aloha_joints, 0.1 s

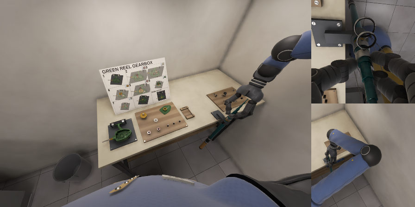R joints -21 125 2 125 -53 39 -64, 468 -457 97, -30 29 -91, -90 -40 17, 11, tips 0 -20 176, 15 21 178, -15 6 175. Torso joints 598. Base. Camera 132 -10 591, 66 -1 -76, -2 -100 -1
[-0.372, 2.180, 0.035, 2.180, -0.920, 0.673, -1.125, 0.07, 0.000, -0.020, 0.176, 0.015, 0.021, 0.178, -0.015, 0.006, 0.175, 0.598, 0.000, 0.000, 0.000]

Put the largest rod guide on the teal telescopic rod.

[-0.374, 2.179, 0.035, 2.180, -0.918, 0.669, -1.125, 0.08, 0.000, -0.022, 0.176, 0.015, 0.022, 0.178, -0.015, 0.006, 0.175, 0.598, 0.000, 0.000, 0.000]
